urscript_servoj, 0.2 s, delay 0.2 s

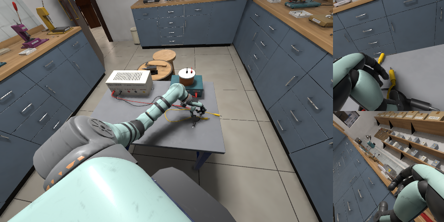R joints 1 32 16 128 44 -57 31, 488 -361 193, 61 8 -79, 79 -7 61, 14, tips 14 21 91, 14 58 92, 6 36 62. L joints 26 25 -3 90 92 -95 15, 492 179 36, -27 -38 -88, -81 58 0, 14, tips 14 -21 91, 14 -58 91, 5 -37 62. Torso joints 233. Base. Head 40 47. Camera 123 51 589, 41 44 -80, 64 -77 -9
servoj([0.0223, 0.5545, 0.2846, 2.2381, 0.7712, -1.0002, 0.5443]) # right
rq_move(212) # right
set_thumb([0.014, 0.021, 0.091]) # right
set_index([0.014, 0.058, 0.092]) # right
set_middle([0.006, 0.036, 0.062]) # right
servoj([0.4603, 0.4312, -0.0551, 1.5642, 1.6006, -1.6564, 0.2585]) # left
rq_move(212) # left
set_thumb([0.014, -0.021, 0.091]) # left
set_index([0.014, -0.058, 0.091]) # left
set_middle([0.005, -0.037, 0.062]) # left
set_torso([0.233])
set_base([0.000, 0.000, 0.0000])
set_head([0.6995, 0.8209])

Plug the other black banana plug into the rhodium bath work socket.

rq_move(211) # right
set_thumb([0.014, 0.020, 0.091]) # right
servoj([0.3092, 0.3133, -0.0112, 1.7994, 1.1713, -1.4888, 0.6148]) # left
rq_move(211) # left
set_thumb([0.014, -0.020, 0.090]) # left
set_head([0.6983, 0.8209])
